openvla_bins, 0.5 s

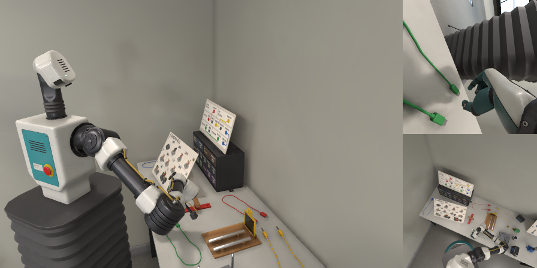R -183 400 1198, -23 64 74, -85 23 -47, 16, tips 15 25 124, 15 69 125, 6 44 74, -10 40 66, -21 39 60. Base. Camera 824, -2 -94 -33

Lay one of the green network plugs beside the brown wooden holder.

129 131 123 123 128 131 35 128 131 127 129 125 128 128 128 128 128 128 128 128 128 128 128 128 128
